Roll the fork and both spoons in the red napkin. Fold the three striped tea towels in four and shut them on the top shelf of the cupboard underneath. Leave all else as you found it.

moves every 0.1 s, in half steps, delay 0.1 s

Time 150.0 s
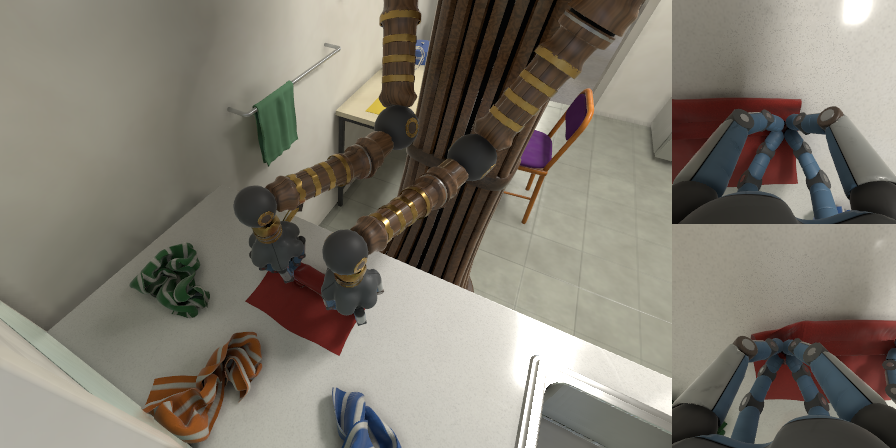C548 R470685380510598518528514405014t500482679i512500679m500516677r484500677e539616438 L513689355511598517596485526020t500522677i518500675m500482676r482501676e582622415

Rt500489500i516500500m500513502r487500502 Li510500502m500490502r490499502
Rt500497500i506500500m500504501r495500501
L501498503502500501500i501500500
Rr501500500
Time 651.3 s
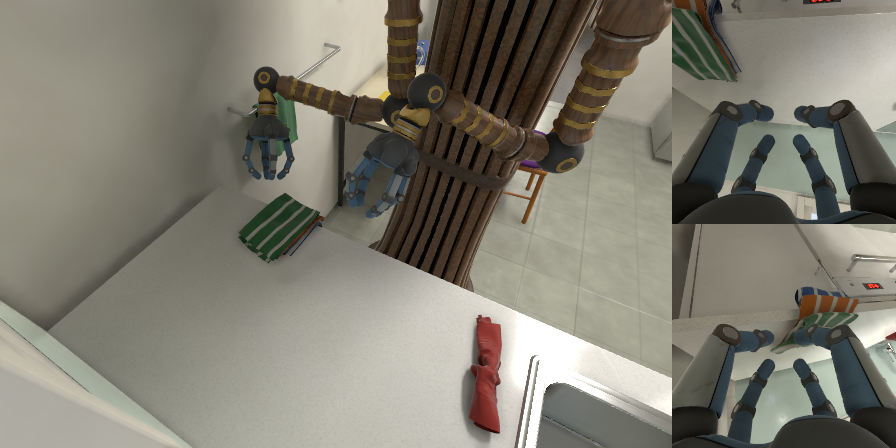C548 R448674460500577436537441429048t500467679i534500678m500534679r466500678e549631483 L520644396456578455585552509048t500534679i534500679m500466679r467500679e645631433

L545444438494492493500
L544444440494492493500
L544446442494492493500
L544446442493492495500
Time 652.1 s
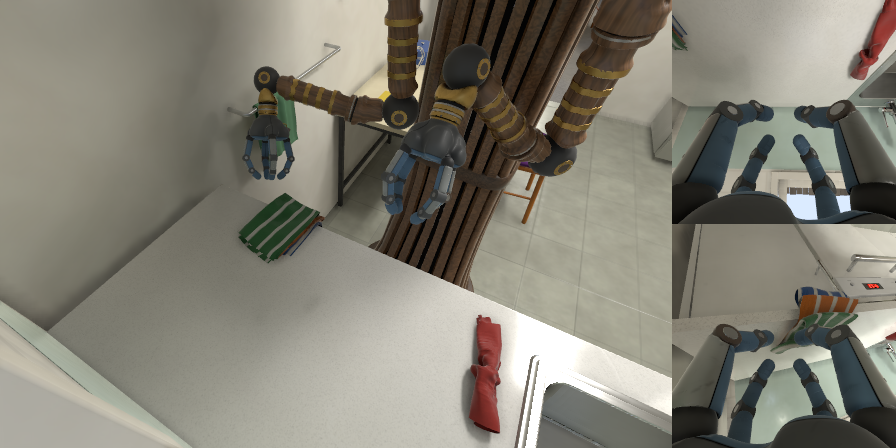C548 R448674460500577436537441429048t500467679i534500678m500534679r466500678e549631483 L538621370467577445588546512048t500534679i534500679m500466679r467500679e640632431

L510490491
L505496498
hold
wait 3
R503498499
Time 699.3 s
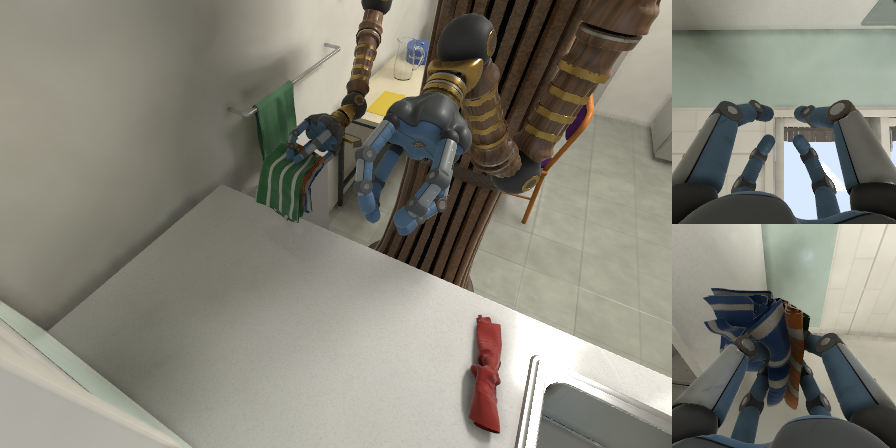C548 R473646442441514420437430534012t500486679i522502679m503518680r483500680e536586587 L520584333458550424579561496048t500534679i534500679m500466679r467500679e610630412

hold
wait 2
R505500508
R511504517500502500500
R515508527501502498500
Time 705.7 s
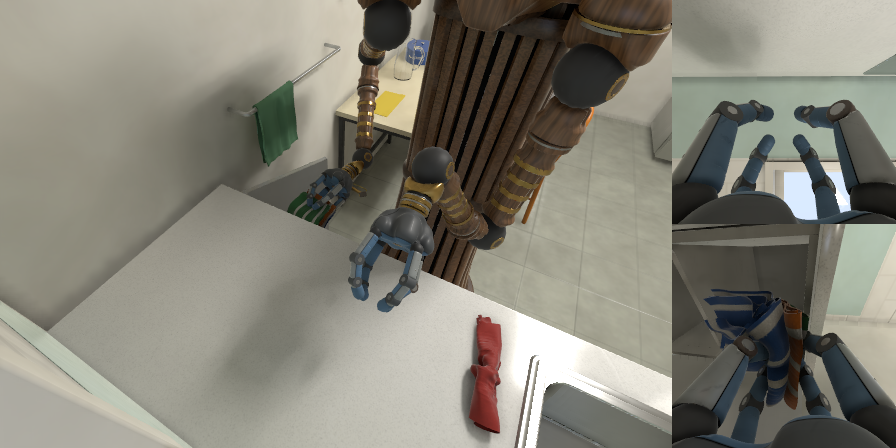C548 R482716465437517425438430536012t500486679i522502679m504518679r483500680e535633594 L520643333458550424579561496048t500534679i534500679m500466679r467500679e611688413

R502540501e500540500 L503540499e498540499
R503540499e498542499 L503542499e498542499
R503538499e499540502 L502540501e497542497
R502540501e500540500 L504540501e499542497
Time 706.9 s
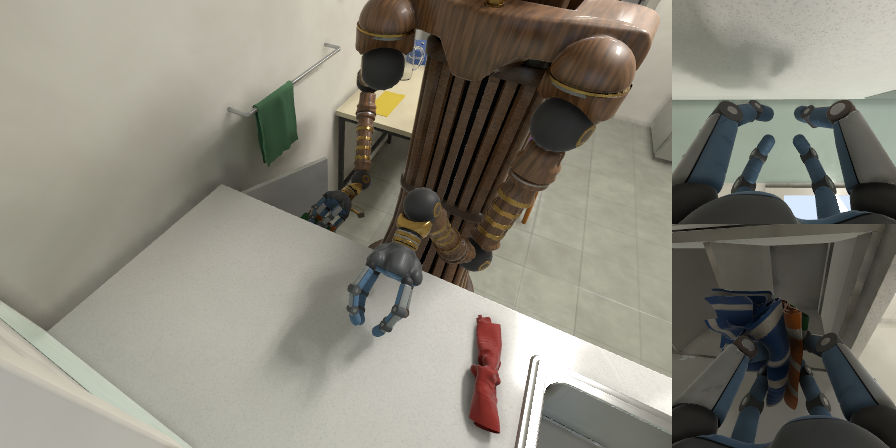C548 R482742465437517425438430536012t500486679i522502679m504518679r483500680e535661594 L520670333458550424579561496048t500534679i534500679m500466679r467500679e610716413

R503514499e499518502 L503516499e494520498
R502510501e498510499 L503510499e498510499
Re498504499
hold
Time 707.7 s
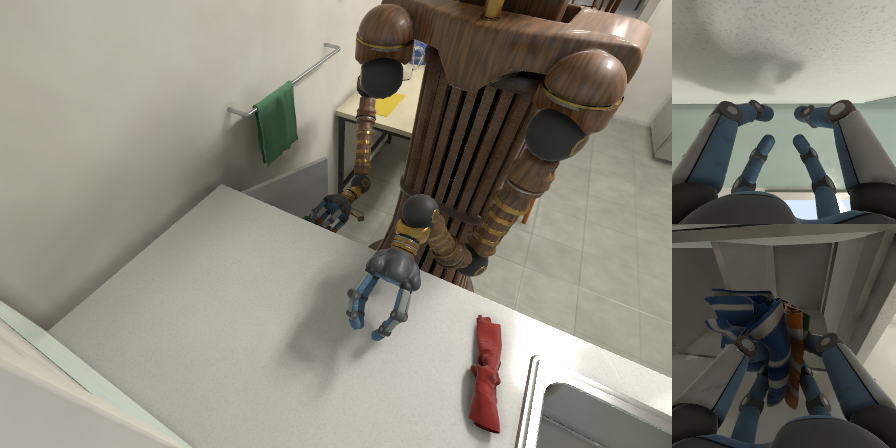C548 R482747465437517425438430536012t500486679i522502679m504518679r483500680e535665594 L520675333458550424579561496048t500534679i534500679m500466679r467500679e609721412

hold
hold
hold
hold
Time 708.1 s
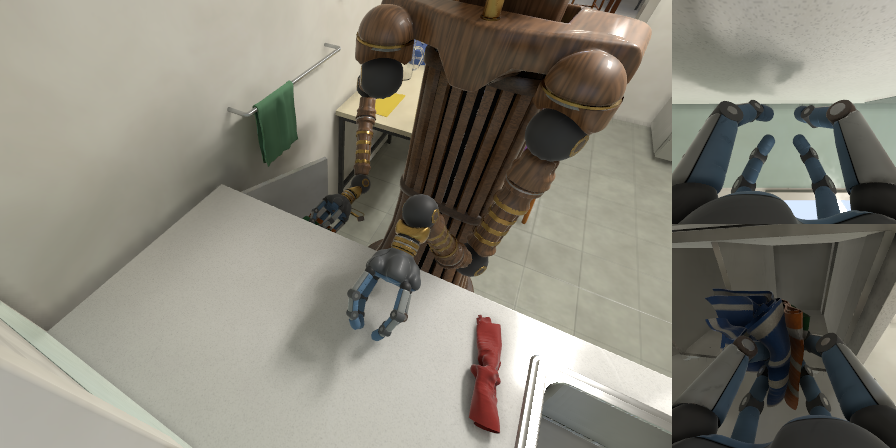C548 R482747465437517425438430536012t500486679i522502679m504518679r483500680e535665594 L520675333458550424579561496048t500534679i534500679m500466679r467500679e609721412

hold
hold
R495498490
R486498480
R478498468500502500500e503524486
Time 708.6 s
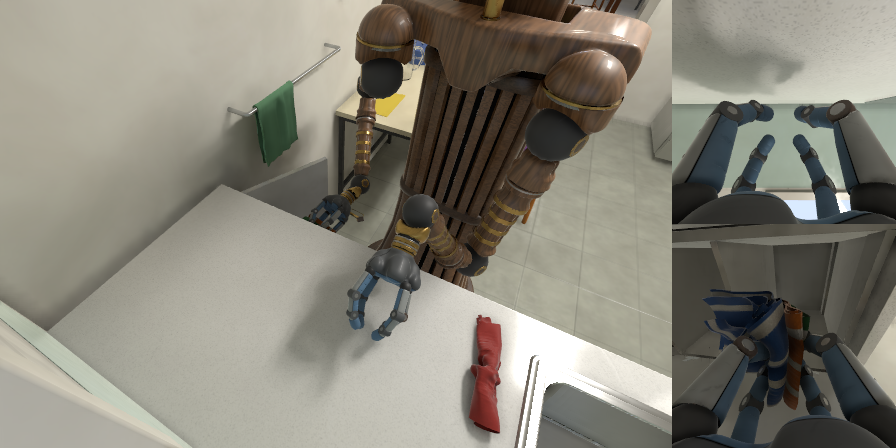C548 R481747464437517425438430536012t500486679i522502679m504518680r483500680e535666594 L520675333458550424579561496048t500534679i534500679m500466679r467500679e609721412

R474498460e503530482
R471498457e506534479
R471498459e507534477
R471498459e507534477
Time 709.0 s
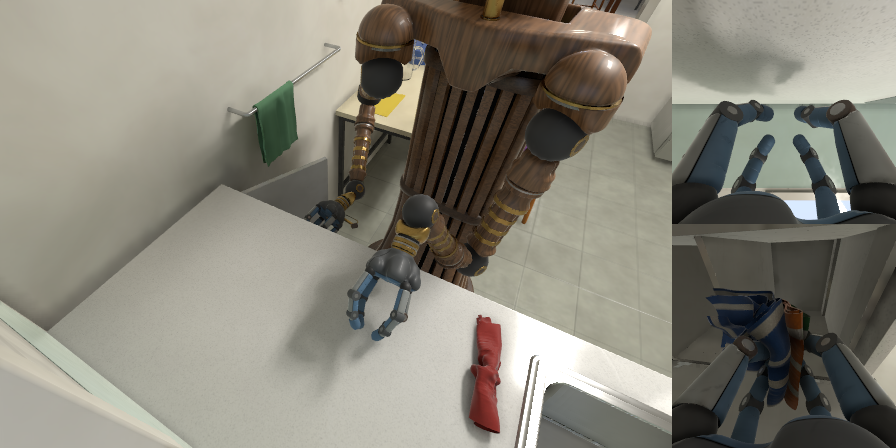C548 R475747455436517425438430537012t500486679i522502679m504518679r483500680e536672590 L520675333458550424579561496048t500534679i534500679m500466679r467500679e609721412

R471498459e507536475
R471498457e509538471
R471498457e510538469
R471498459500502500500e510538468
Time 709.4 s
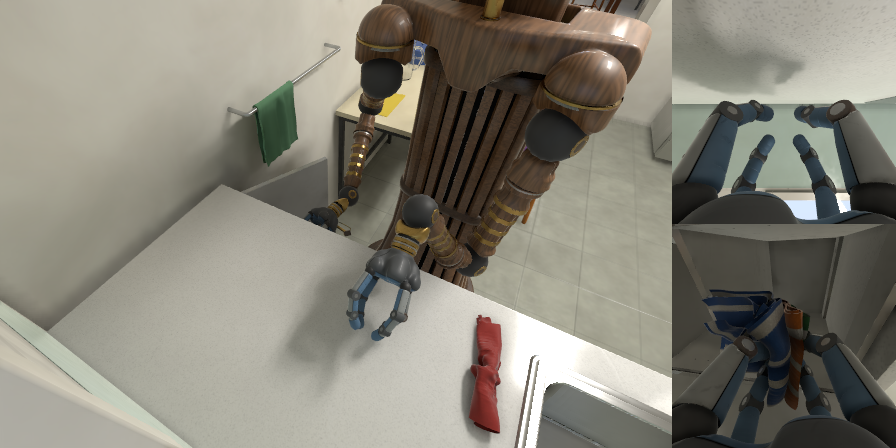C548 R468747446436517425438430537012t500486679i522502679m504518679r483500680e537680584 L520675333458550424579561496048t500534679i534500679m500466679r467500679e609721412

R471498459e511538466
R471498457e512538464
R471498459e512538462
R475498465e511534466
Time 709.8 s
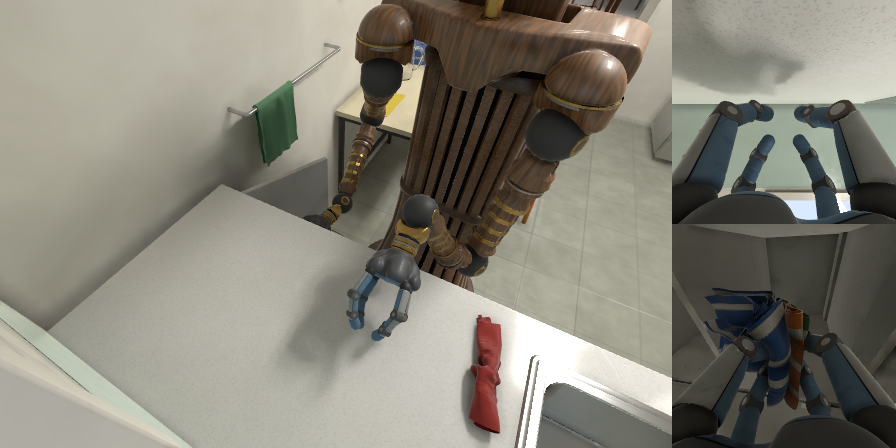C548 R462747437435517426439430537012t500486679i522502679m504518679r483500680e539689577 L520675333458550424579561496048t500534679i534500679m500466679r467500679e609721412

R479496471e510528469
R485496477e507520477
R492498486e504514484
R498500495e503506493
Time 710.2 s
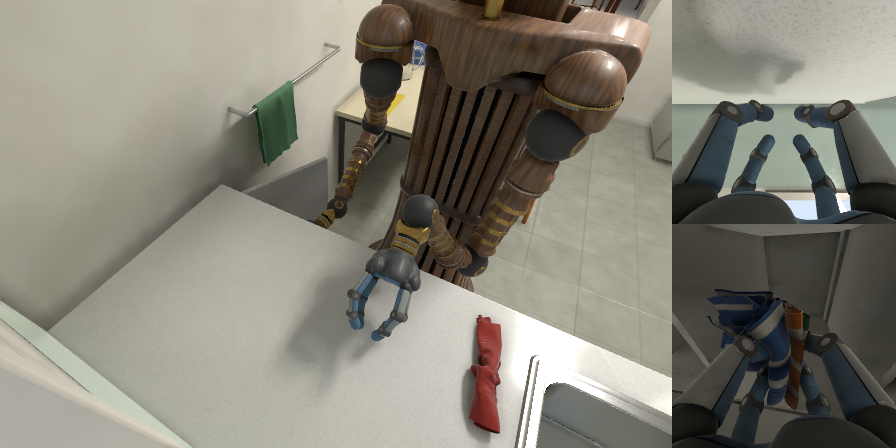C548 R456747430435517426439430537012t500486679i522502679m504518679r483500680e541695570 L520675333458550424579561496048t500534679i534500679m500466679r467500679e609721412

R501498498e501502496
Re501500498
hold
hold
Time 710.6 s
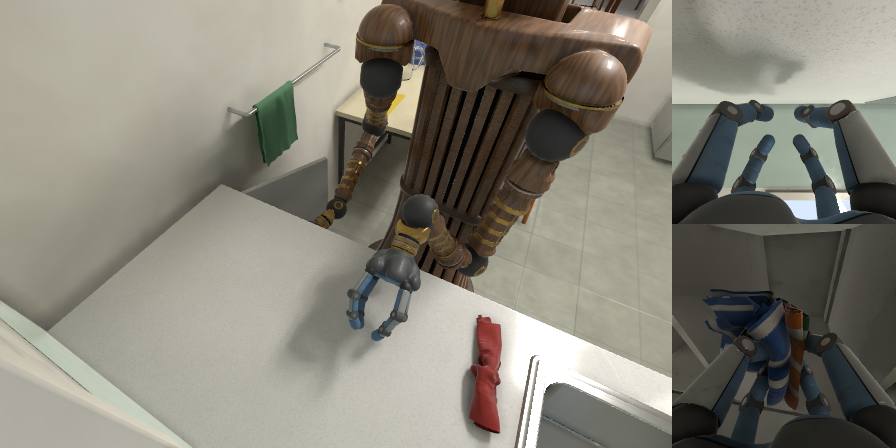C548 R456747430435517426439430537012t500486679i522502679m504518679r483500680e542696569 L520675333458550424579561496048t500534679i534500679m500466679r467500679e609721412

hold
hold
hold
hold
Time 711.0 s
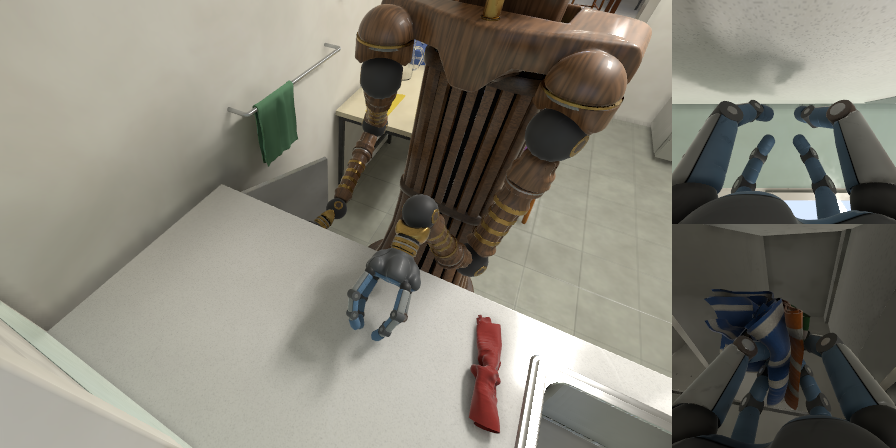C548 R456747429435517426439430537012t500486679i522502679m504518679r483500680e542696569 L520675333458550424579561496048t500534679i534500679m500466679r467500679e609721412

hold
hold
hold
hold
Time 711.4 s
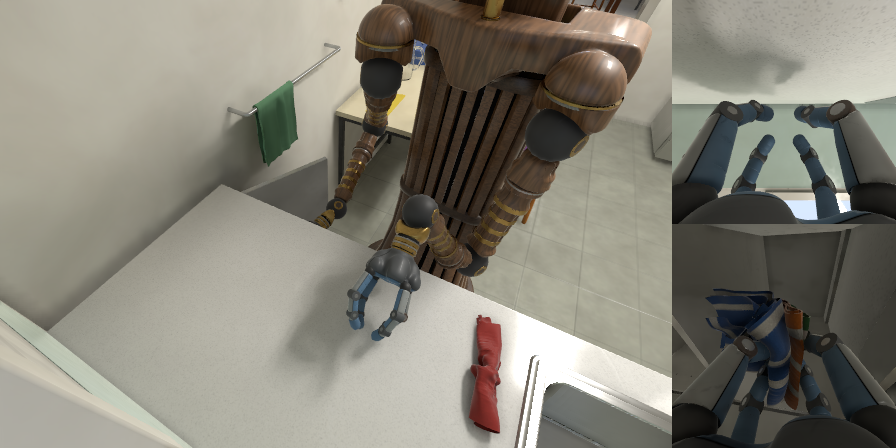C548 R456747429435517426439430537012t500486679i522502679m504518679r483500680e542696569 L520675333458550424579561496048t500534679i534500679m500466679r467500679e609721412

hold
hold
hold
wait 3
Re525506490
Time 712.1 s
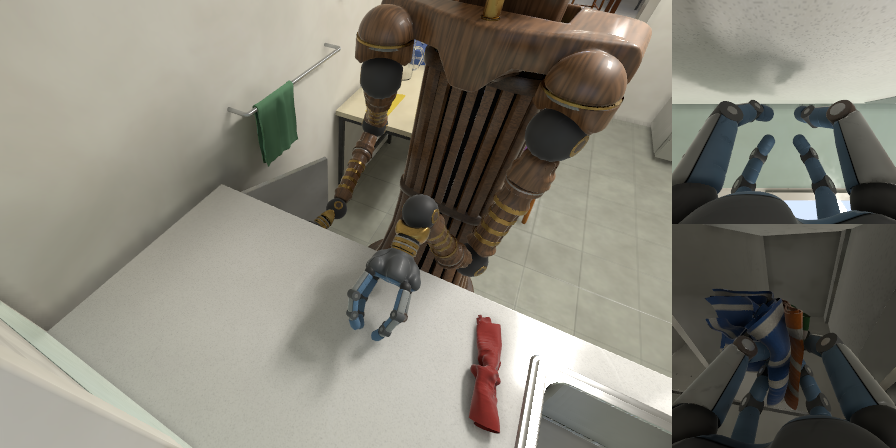C548 R456747430435517426439430537012t500486679i522502679m504518679r483500680e542696569 L520675333458550424579561496048t500534679i534500679m500466679r467500679e609721412

Re548510480
Re552512477
Re545510478
hold
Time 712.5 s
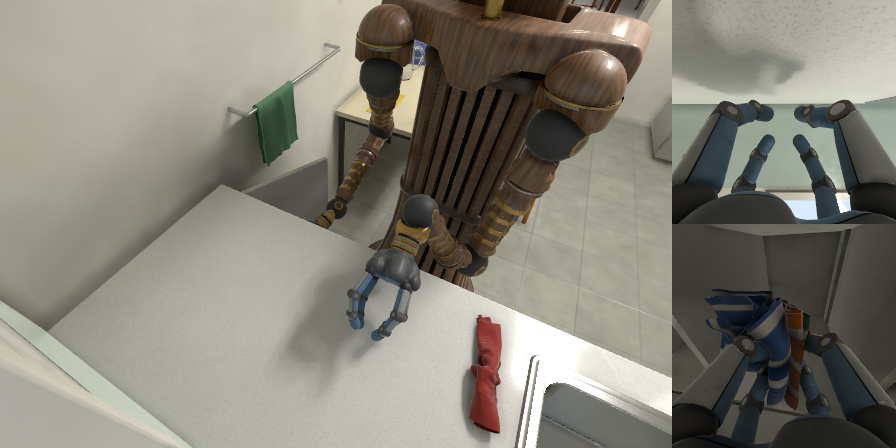C548 R456747429435517426439430537012t500486679i522502679m504518679r483500680e550698566 L520675333458550424579561496048t500534679i534500679m500466679r467500679e609721412

Re533506481
R502498501500500500500
Re528506483
hold
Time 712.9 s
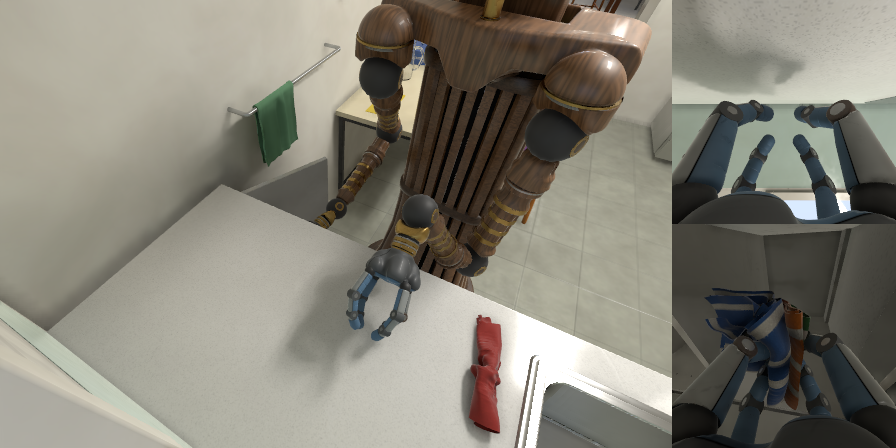C548 R456747430435517426439430537012t500486679i522502679m504518679r483500680e557699562 L520675333458550424579561496048t500534679i534500679m500466679r467500679e609721412

hold
hold
hold
hold
hold
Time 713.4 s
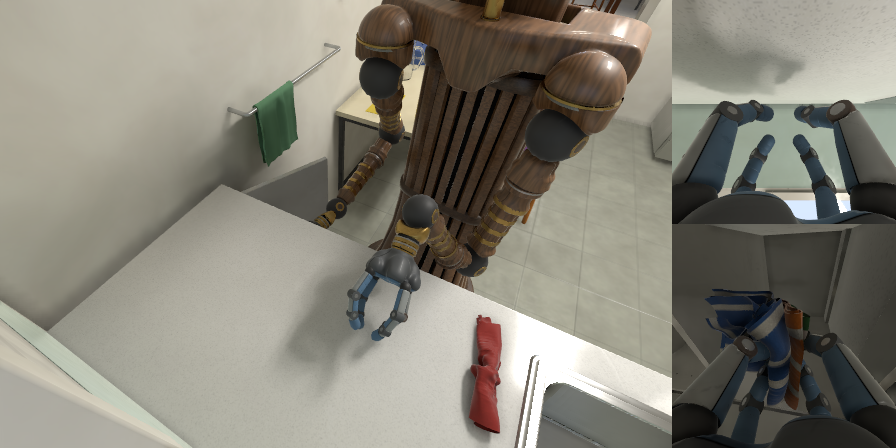C548 R456747430435517426439430537012t500486679i522502679m504518679r483500680e559699561 L520675333458550424579561496048t500534679i534500679m500466679r467500679e609721412

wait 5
R495498490
R489498479
R481498467
R474498460
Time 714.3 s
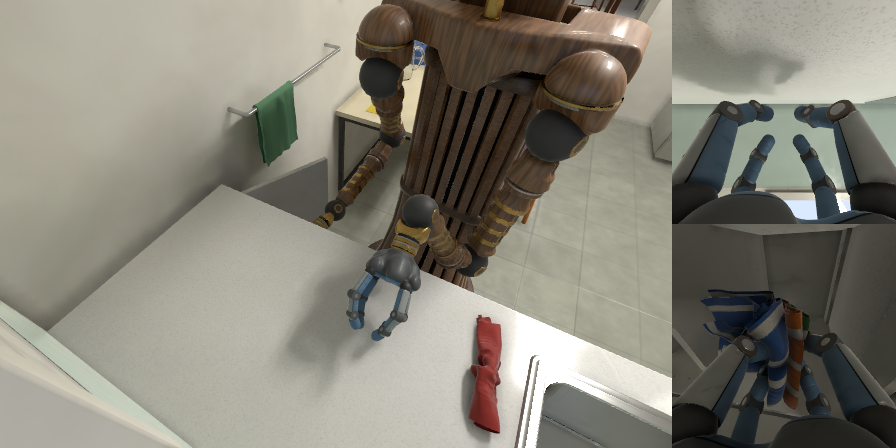C548 R454747426435517426439430537012t500486679i522502679m504518679r483500680e560701558 L520675333458550424579561496048t500534679i534500679m500466679r467500679e609721412

R472496455
R472496455
R471498457500498500500
R473498458
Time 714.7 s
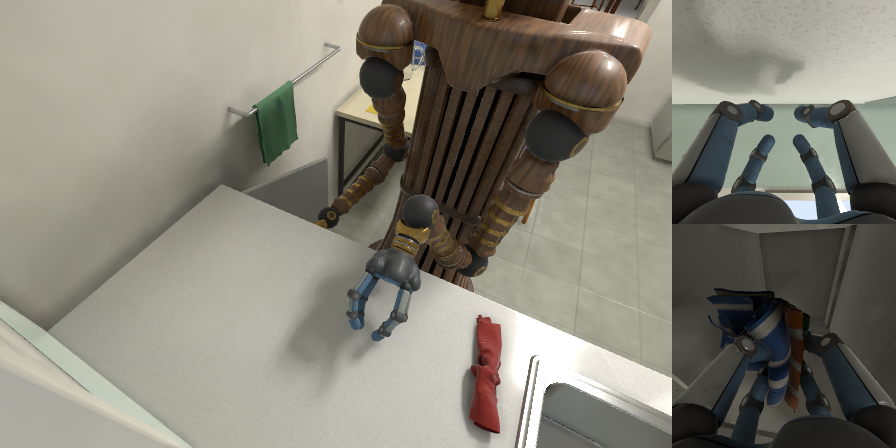C548 R448747416435517426439430537012t500486679i522502679m504518679r483500680e563709543 L520675333458550424579561496048t500534679i534500679m500466679r467500679e609721412

R473498458
R473498458
R476498461
R480498469
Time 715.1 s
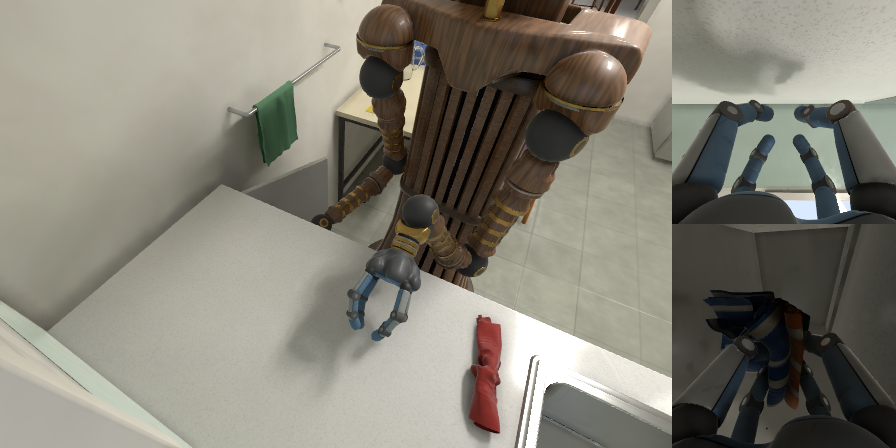C548 R442747407436517425438430537012t500486679i522502679m504518679r483500680e562714530 L520675333458550424579561496048t500534679i534500679m500466679r467500679e609721412

R485496477500498500500
R490498486
R498498493
hold
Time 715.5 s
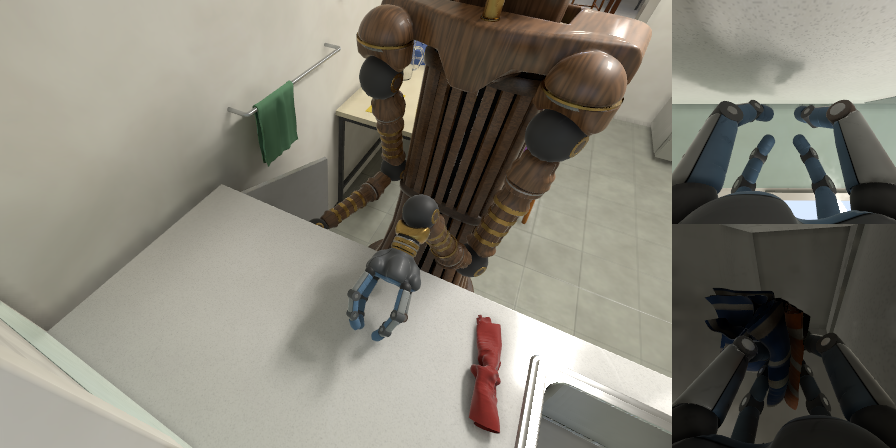C548 R439747402436517425438430536012t500486679i522502679m504518679r483500680e560717523 L520675333458550424579561496048t500534679i534500679m500466679r467500679e609721412

hold
hold
hold
hold
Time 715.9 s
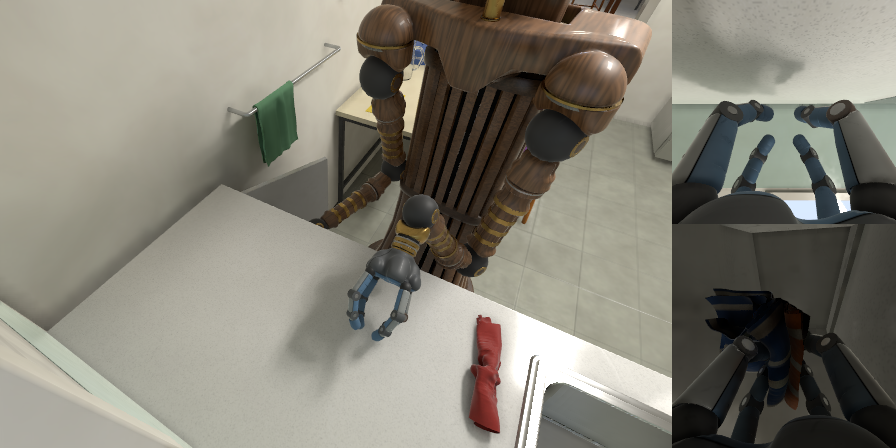C548 R439747402436517425438430536012t500486679i522502679m504518679r483500680e560717523 L520675333458550424579561496048t500534679i534500679m500466679r467500679e609721412

hold
hold
hold
hold
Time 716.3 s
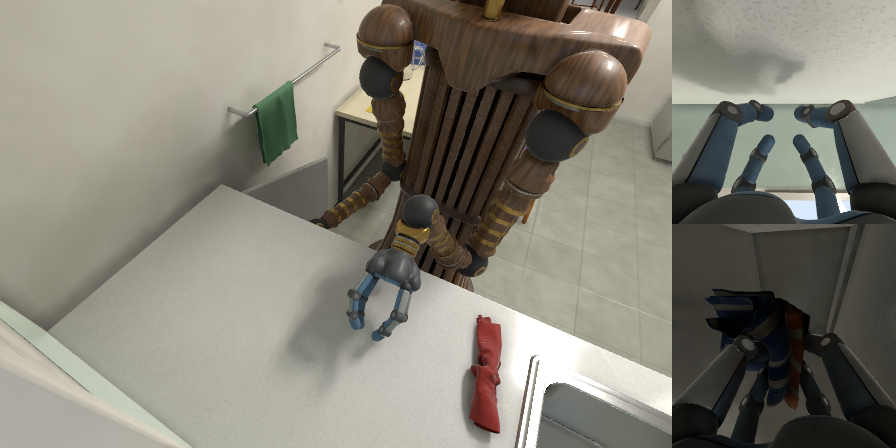C548 R439747402436517425438430536012t500486679i522502679m504518679r483500680e560717523 L520675333458550424579561496048t500534679i534500679m500466679r467500679e609721412

hold
hold
hold
R497498492
R493498485
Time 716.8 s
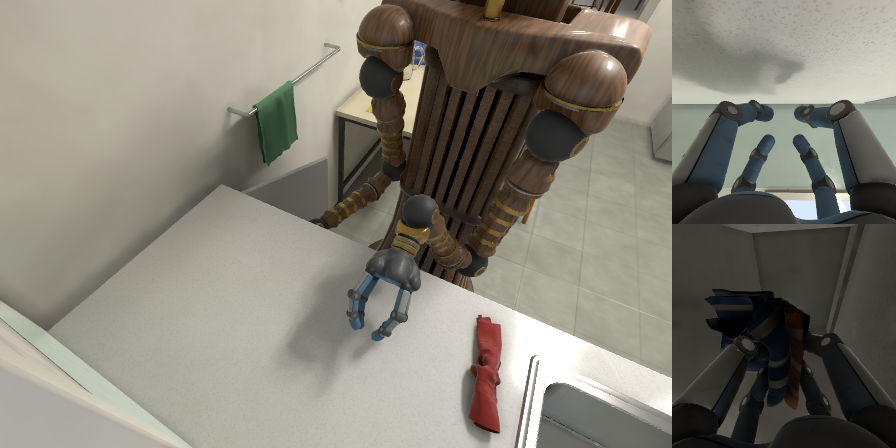C548 R439747402436517425438430536012t500486679i522502679m504518679r483500680e560717523 L520675333458550424579561496048t500534679i534500679m500466679r467500679e609721412

R488498476
R484498470
R482498468
R481498467
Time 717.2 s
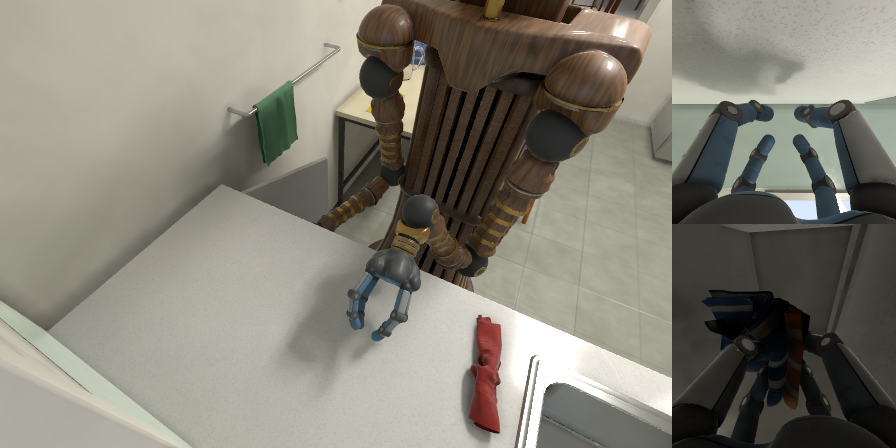C548 R435747396436517425438430537012t500486679i522502679m504518679r483500680e558719517 L520675333458550424579561496048t500534679i534500679m500466679r467500679e609721412

R482498468
R482498468
R482498468500498500500
R483498466
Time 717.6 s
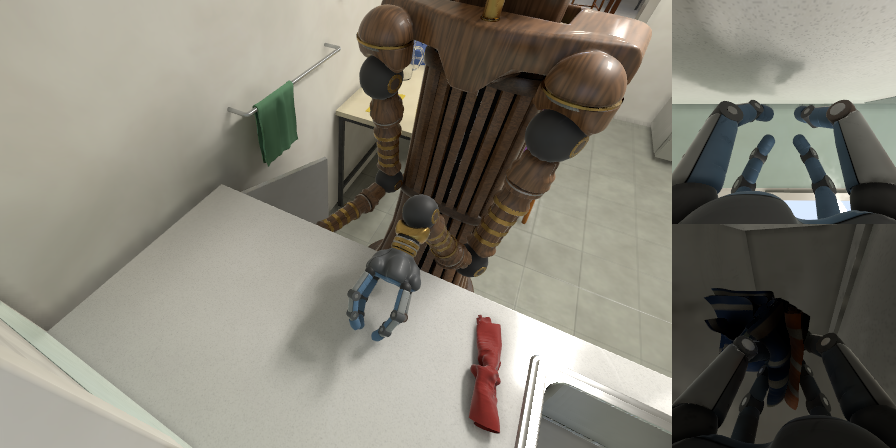C548 R431747388436517425438430537012t500486679i522502679m504518679r483500680e554721510 L520675333458550424579561496048t500534679i534500679m500466679r467500679e609721412

R483498466
R482498468
R482498468
R482498468
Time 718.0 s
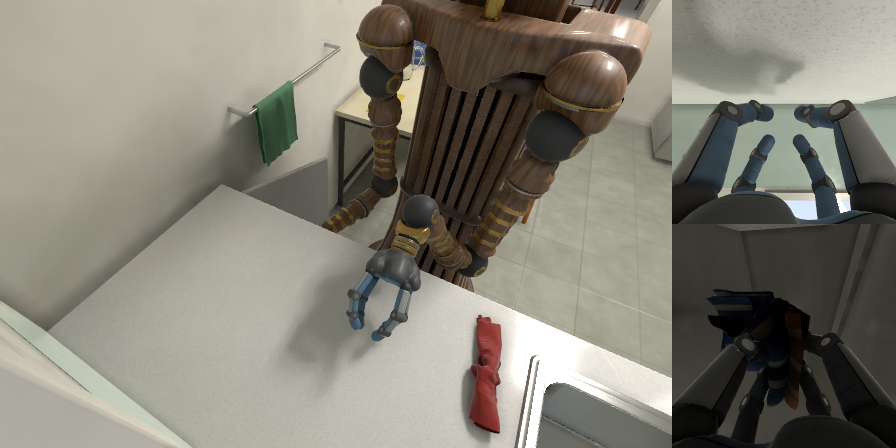C548 R427747381437517424438430536012t500486679i522502679m504518679r483500680e549722504 L520675333458550424579561496048t500534679i534500679m500466679r467500679e609721412

R482498468
R481496467
R482498468
R482498468
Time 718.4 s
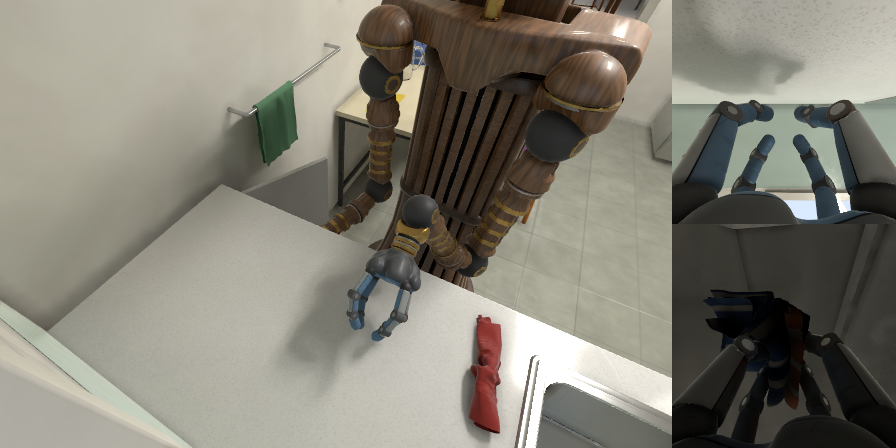C548 R423747373437517424438430536012t500486679i522502679m504518679r483500680e543723498 L520675333458550424579561496048t500534679i534500679m500466679r467500679e609721412

R482500468
R482500468500498500500
R484504468503498499500
R484506468
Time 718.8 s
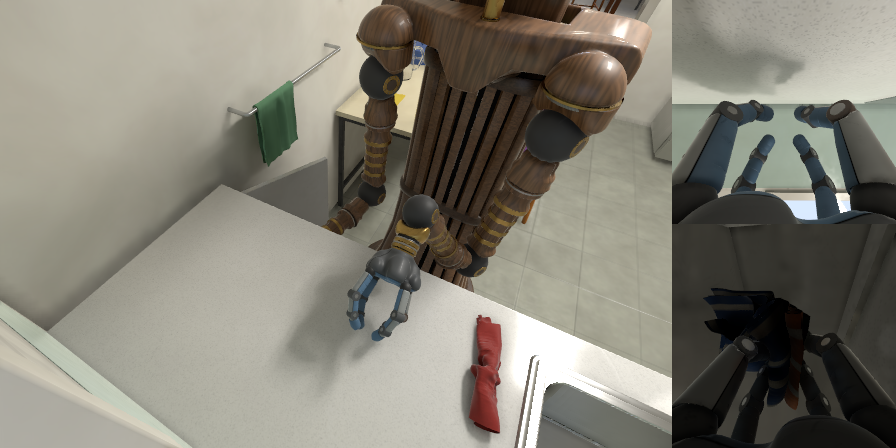C548 R418748366438517424438430535012t500486679i522502679m504518679r483500680e536723493 L520675333458550424579561496048t500534679i534500679m500466679r467500679e609721412

R482506468501500498500
R485510471501500498500
R492520488503500497500
R499528508503500497500
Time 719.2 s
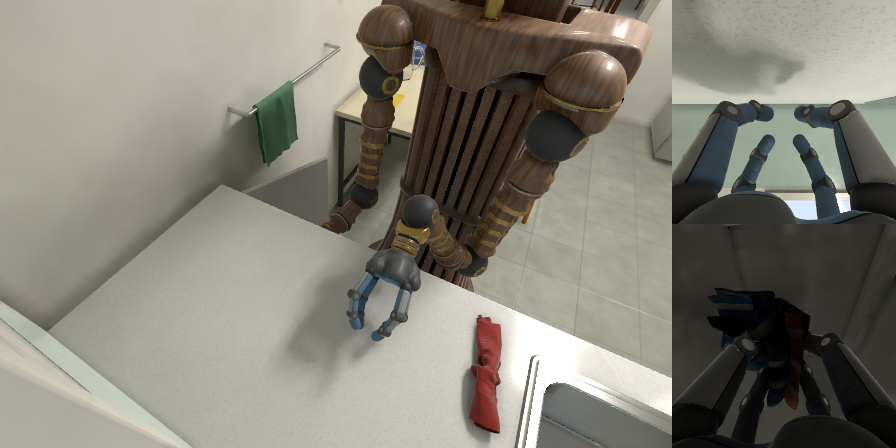C548 R415751359438519424437431534012t500486679i522502679m504518679r483500680e528723489 L520675333458550424579561496048t500534679i534500679m500466679r467500679e609721412

R500528522503500497500
R502526529506500496500
R501522530506500496500
R501520532504502495500
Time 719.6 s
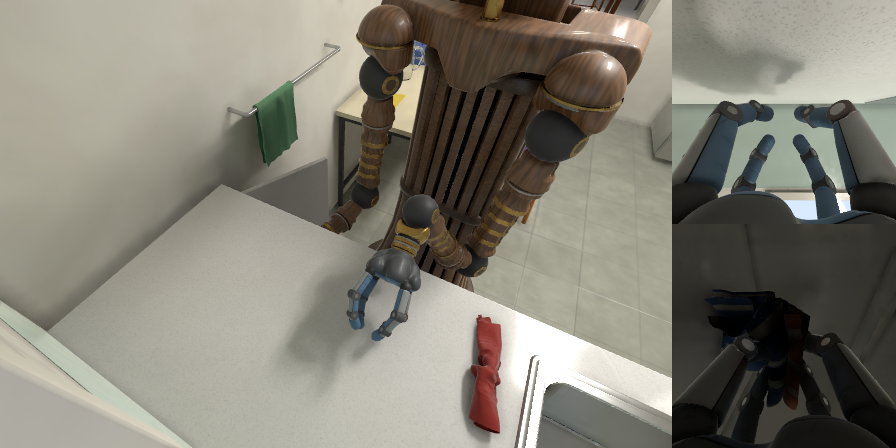C548 R415757363439524425435431532012t500486679i522502679m504518679r483500680e529723490 L520675333458550424579561496048t500534679i534500679m500466679r467500679e609721412

R499518530503502497500
R502516524503502499500
R502510518503502499500
R501506513
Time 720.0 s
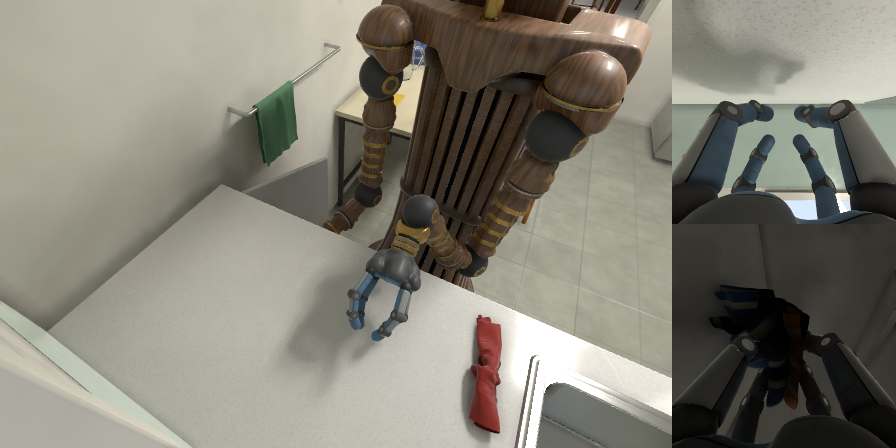C548 R415762369438527426434432531012t500486679i522502679m504518679r483500680e532723491 L520675333458550424579561496048t500534679i534500679m500466679r467500679e609721412

hold
hold
hold
hold
hold
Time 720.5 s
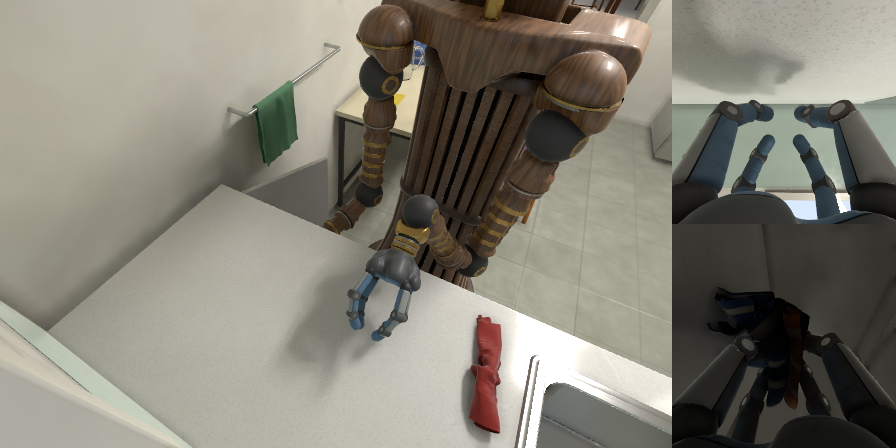C548 R415762370438527427434432531012t500486679i522502679m504518679r483500680e533723492 L520675333458550424579561496048t500534679i534500679m500466679r467500679e609721412

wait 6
R500500504501500498500
R499504508501502498500
R498506512503502499500
R499508515503502497500
R495508518
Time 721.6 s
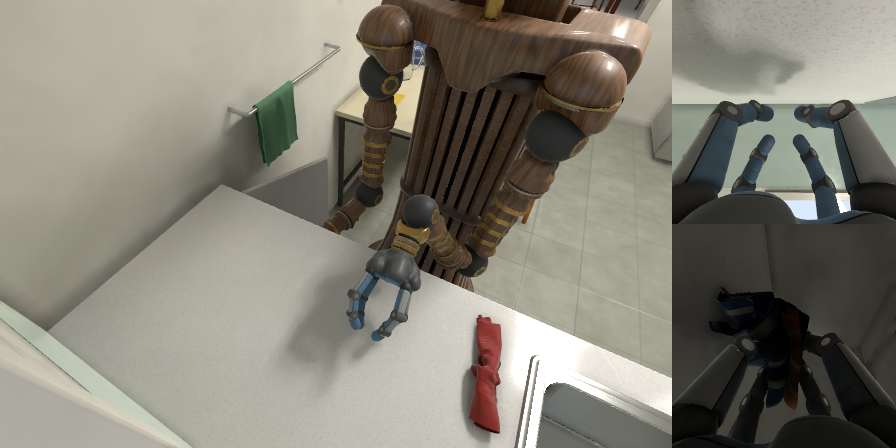C548 R414763372438529427433432531012t500486679i522502679m504518679r483500680e533723492 L520675333458550424579561496048t500534679i534500679m500466679r467500679e609721412

R495508518503502499500
R495506518503502499500
R494504517503502497500
R494506517
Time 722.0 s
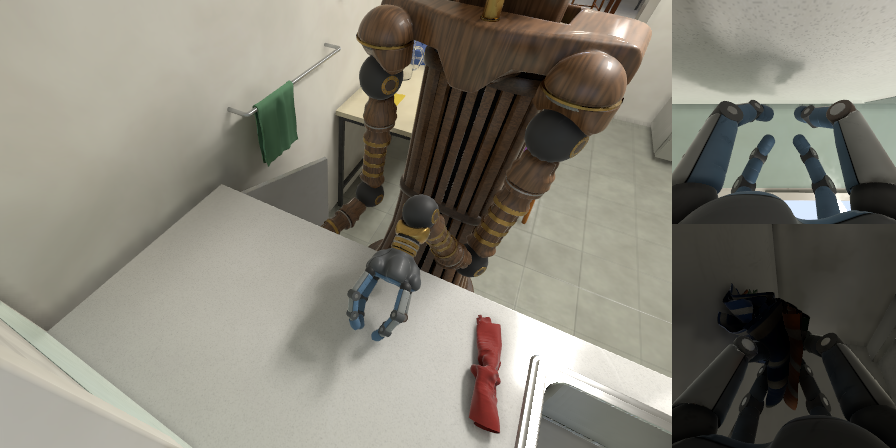C548 R413765375437531429432433530012t500486679i522502679m504518679r483500680e534723493 L520675333458550424579561496048t500534679i534500679m500466679r467500679e609721412

R494506517501502498500
R494506515501502498500
R495502513503502499500
R496502509
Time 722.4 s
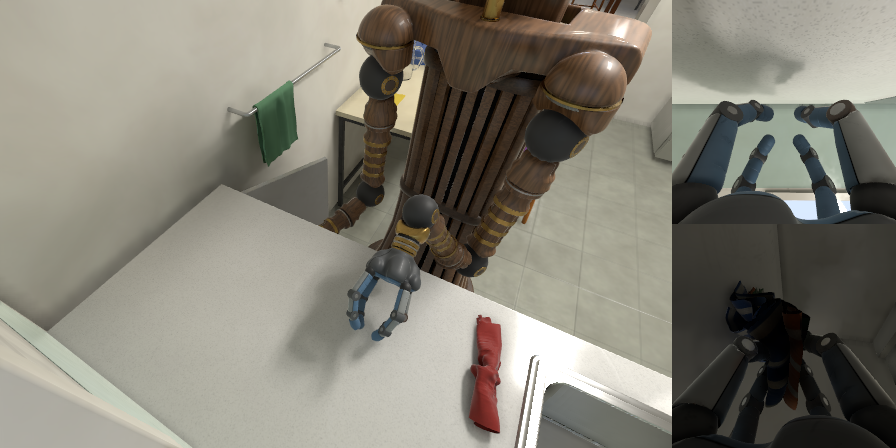C548 R411767378437533430432433530012t500486679i522502679m504518679r483500680e535723493 L520675333458550424579561496048t500534679i534500679m500466679r467500679e609721412

R500500506
hold
hold
hold
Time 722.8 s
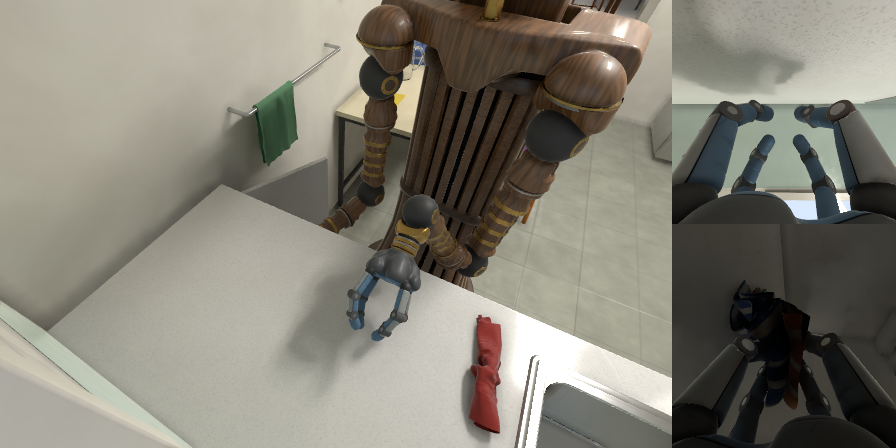C548 R411768380437534431432433530012t500486679i522502679m504518679r483500680e535723493 L520675333458550424579561496048t500534679i534500679m500466679r467500679e609721412

R499498502
R500500506501500498500
R500502511
R500504517503500497500
R500508522503500497500
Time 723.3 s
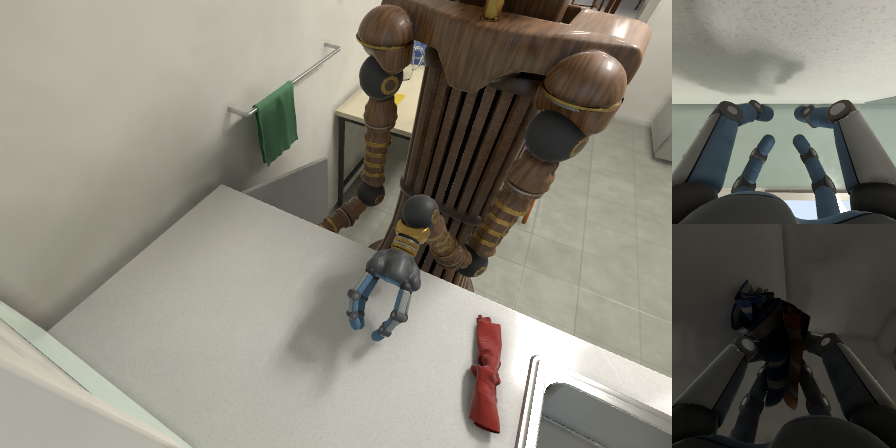C548 R411768381437535431431434529012t500486679i522502679m504518679r483500680e535723493 L520675333458550424579561496048t500534679i534500679m500466679r467500679e609721412

R497508525503500497500
R499508525503500497500
R500506523503500497500
R502508524503500497500
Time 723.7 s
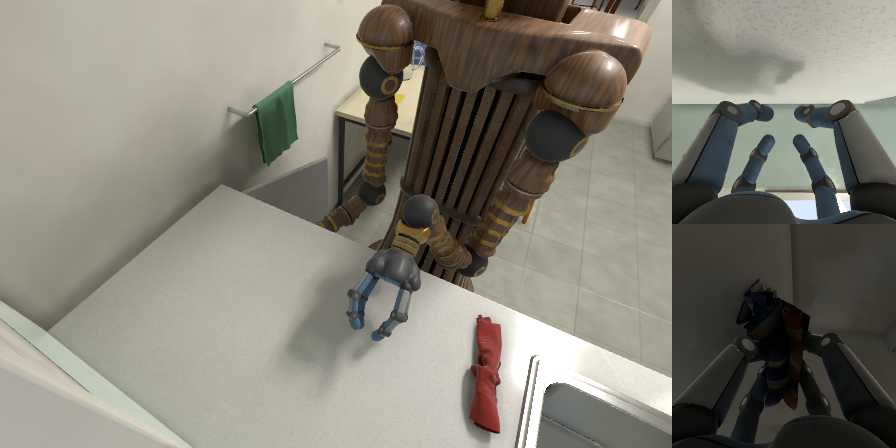C548 R410771387438539432429435527012t500486679i522502679m504518679r483500680e536723494 L520675333458550424579561496048t500534679i534500679m500466679r467500679e609721412

R502508522503500497500
R504508523e511498498
R506510524503498499500
R506510524503498497500
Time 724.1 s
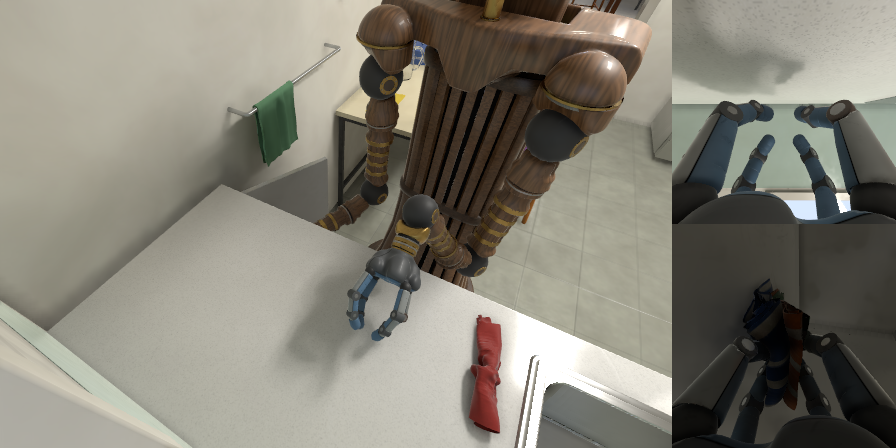C548 R410773391439541432428436526012t500486679i522502679m504518679r483500680e538723495 L520675333458550424579561496048t500534679i534500679m500466679r467500679e609721412

R506508519
R502506518503500499500
R501504513503500499500
R503500510
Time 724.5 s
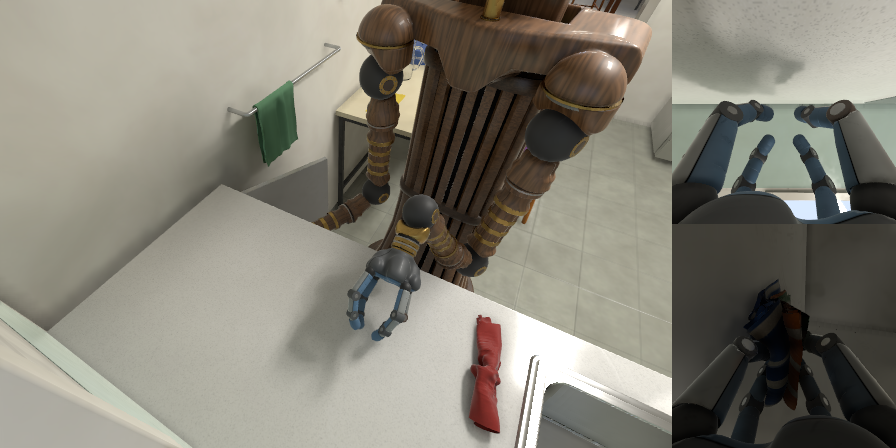C548 R411775395440543432427436524012t500486679i522502679m504518679r483500680e540723495 L520675333458550424579561496048t500534679i534500679m500466679r467500679e610721412

hold
R502498501
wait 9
R502500505501500498500
R505504510503500497500
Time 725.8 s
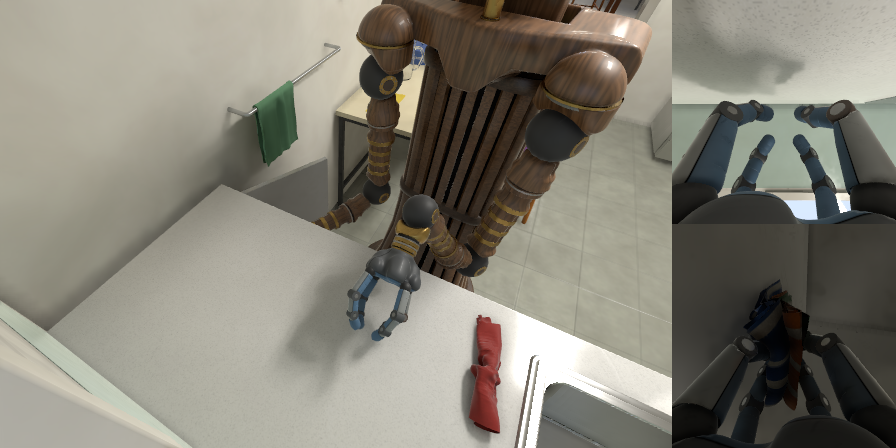C548 R411776396440544433427436523012t500486679i522502679m504518679r483500680e541723495 L520675333458550424579561496048t500534679i534500679m500466679r467500679e609721412

R507506515504498495500
R508508518506498496500
R508510518507500494500
R510510519507500494500
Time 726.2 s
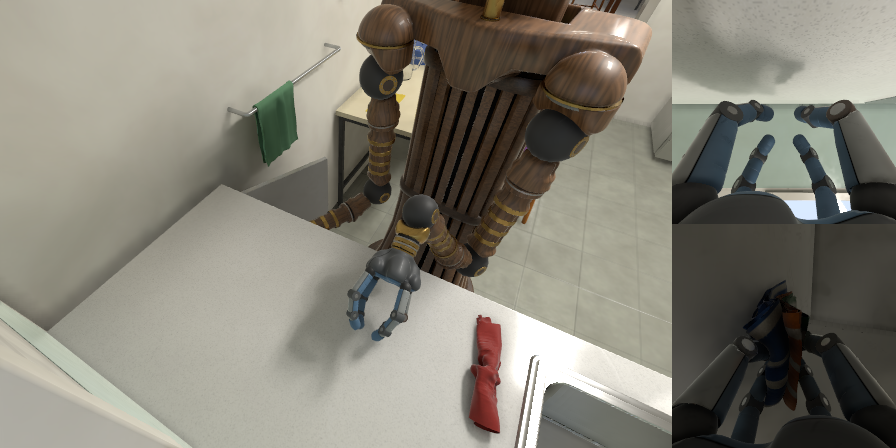C548 R412777399442548433425438521012t500486679i522502679m504518679r483500680e542723496 L520675333458550424579561496048t500534679i534500679m500466679r467500679e609721412

R510510519507498494500
R509512516507498492500
R507512515509498493500
R508512514510498491500
